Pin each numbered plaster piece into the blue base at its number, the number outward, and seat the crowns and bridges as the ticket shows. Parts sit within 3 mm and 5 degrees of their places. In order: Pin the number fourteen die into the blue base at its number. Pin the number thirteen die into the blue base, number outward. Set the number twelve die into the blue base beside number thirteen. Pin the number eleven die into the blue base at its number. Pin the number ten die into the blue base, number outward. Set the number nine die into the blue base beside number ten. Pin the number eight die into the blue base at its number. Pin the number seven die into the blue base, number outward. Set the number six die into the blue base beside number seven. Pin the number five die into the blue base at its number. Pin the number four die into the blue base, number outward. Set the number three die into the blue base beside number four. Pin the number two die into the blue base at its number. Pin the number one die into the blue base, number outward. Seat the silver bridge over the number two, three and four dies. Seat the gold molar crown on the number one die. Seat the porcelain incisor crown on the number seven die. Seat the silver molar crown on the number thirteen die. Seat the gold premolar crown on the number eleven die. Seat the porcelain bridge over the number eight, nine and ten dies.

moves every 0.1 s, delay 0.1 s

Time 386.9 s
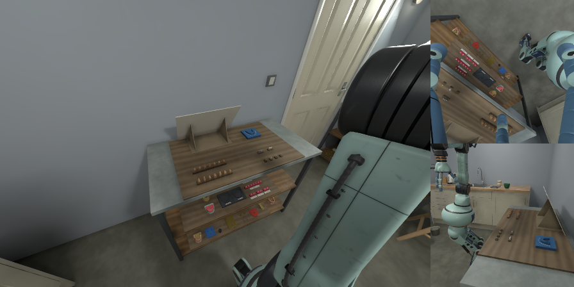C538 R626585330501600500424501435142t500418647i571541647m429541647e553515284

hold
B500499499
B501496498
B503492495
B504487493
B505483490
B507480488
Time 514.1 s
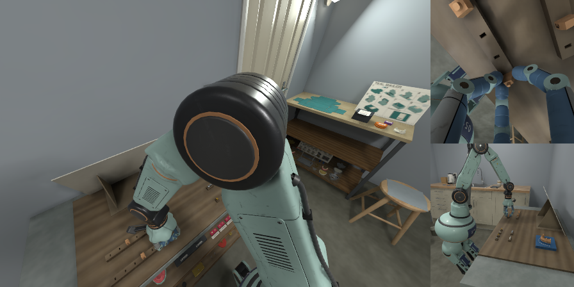C538 R457653301500600500533500594011t500492647i520512647m491504647e507522284

R500494500
R500494500
R500494500
R500495500
R500497500
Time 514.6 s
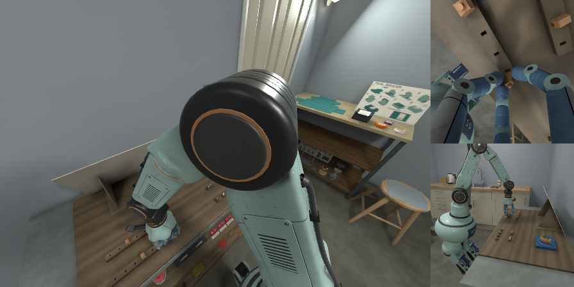C538 R457650301500600500533500594010t500493647i520511646m492505647e509521283

hold
hold
R500492501
R501485503500501500500
R505480511500505500500
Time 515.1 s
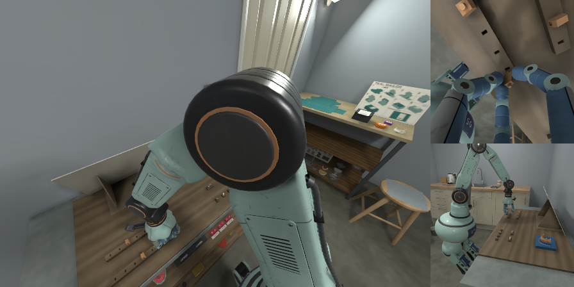C538 R457648302500600500533500594010t500493647i520511646m491505647e511520282

R510480522499509499500
R515487539498516499500
R519494554498522498500
R520499561498524497500
R518500566499526497500
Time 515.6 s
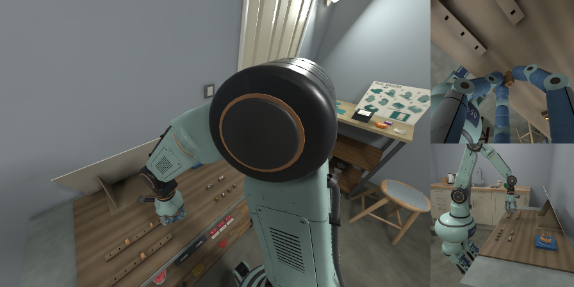C538 R464640318501600497554502584010t500493647i520511646m491505647e516519284

R515501568499527497500
R512501569499527497500
R508501569500526497500
R505502570500527496500
R502502569500527496500
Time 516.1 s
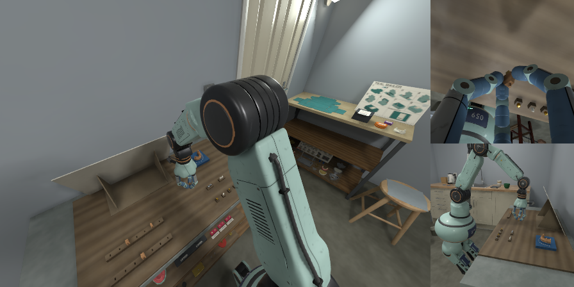C538 R471640355503600492588501547010t500493647i520511646m491505647e511528302

R498502571500526496500
R494501570500526496500
R491502566500525496500
R490502558500522496500
R491502546501518496500
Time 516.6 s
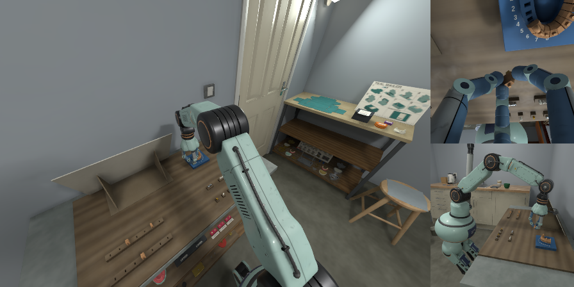C538 R470640393505599488600495499010t500493647i520511646m491505647e505552327

R493502529501512498500
R495502514501506499500
R498501505
hold
hold
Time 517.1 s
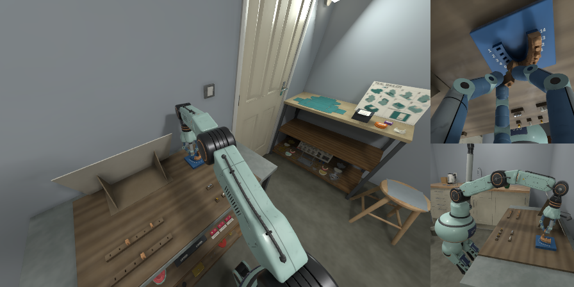C538 R467640407507599487598491480010t500493647i520511646m491505647e502572338

R499503500501501501500
R500507500
R500509500
R500511500
R501510500
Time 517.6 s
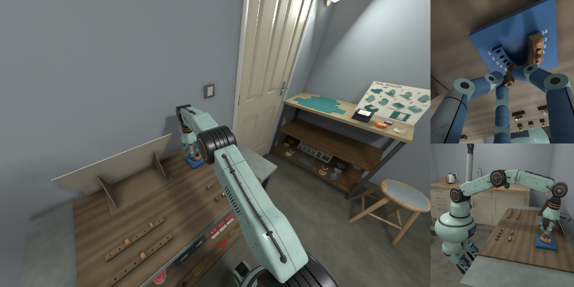C538 R467643407506599488597492479010t500493647i520511646m491505647e502571338

R502508499
R501505499
R501504500
R501503500
R500503500
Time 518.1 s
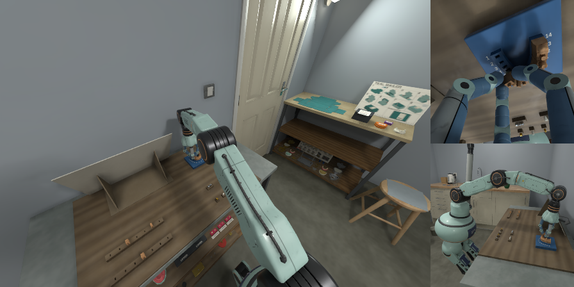C538 R467647407506599488597492479010t500493647i520511646m491505647e502571338

R500503500
R500504500
R500504500
R500504500
hold
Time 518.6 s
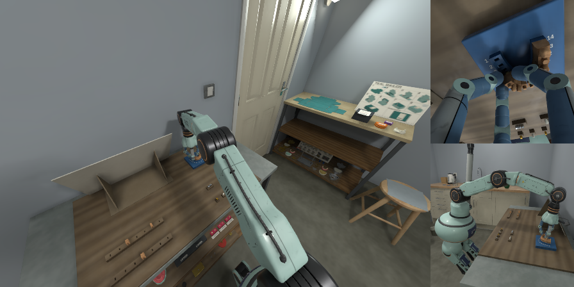C538 R468649407506599488597492479010t500493647i520511646m491505647e502572338

hold
R500502499
Rt500495500i499500500m497502500
Rt500486500i502502500m490506500
R500502500t500483500i504503500m485508500
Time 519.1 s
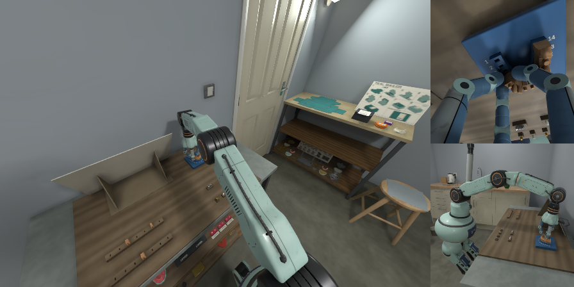C538 R468649407506599488597492479011t500493646i520511646m491505647e502571338

Rt500483500i504503500m487507500
Ri504502500
Rt500495500i504502501
R500499500
R500493500i503503501
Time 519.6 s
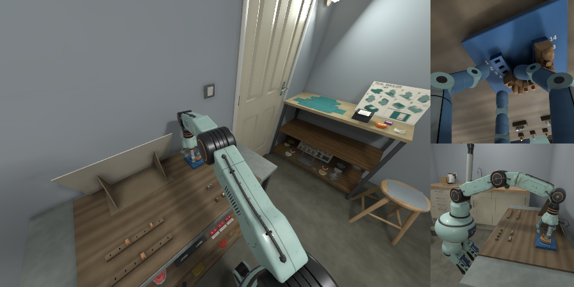C538 R467650407506599488597492479038t500472646i523513646m476514647e502572338

R501486500i503503501
R502482497500499501500
R504481492500497501500i499499500
R509486479500491501500
R513494464500484502500
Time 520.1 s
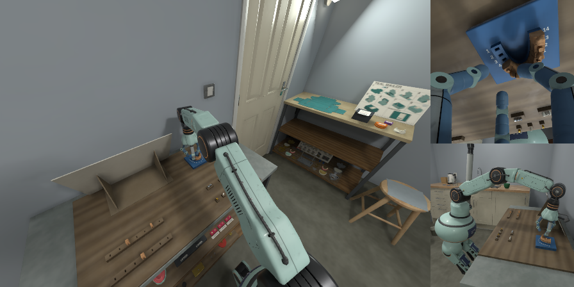C538 R468642405505599488598493481041t500472646i526515647m476514647e503566335

R509498449501479503500
R502498438501476504500
R494499433500474503500
R487500435500473503500
R480500437500473503500
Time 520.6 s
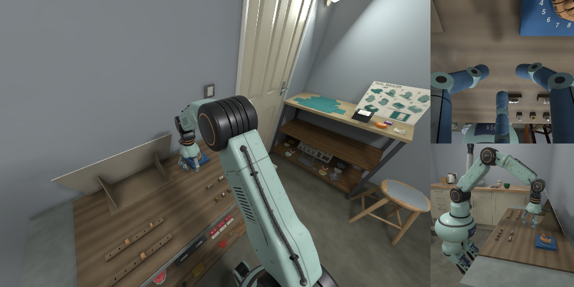C538 R471641377504600492598498521040t500472646i525514647m476514647e508538315

R476500436501473503500
R472500437501473502500
R470500439500473502500
R468500442500474502500
R467500444501474502500
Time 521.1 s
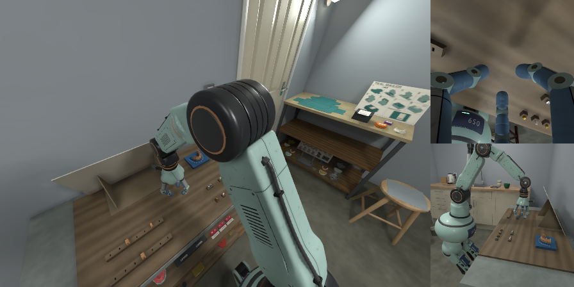C538 R457641342502600497574501568040t500472646i525514647m476514647e507527297

R467501446501474502500
R469502452501477501500
R475508463500483501500
R483516476499489501500
R492521488499494501500
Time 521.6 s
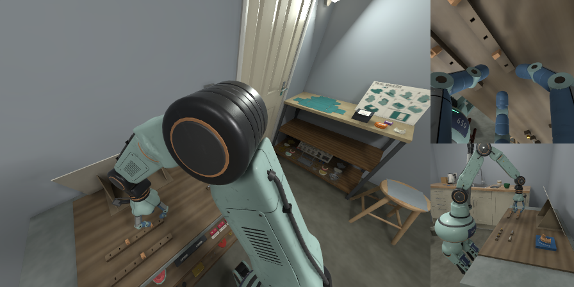C538 R441642315501600500538499593040t500472646i525514647m476514647e502526287

R498523496
R500519500
R500513501
R500507500
hold
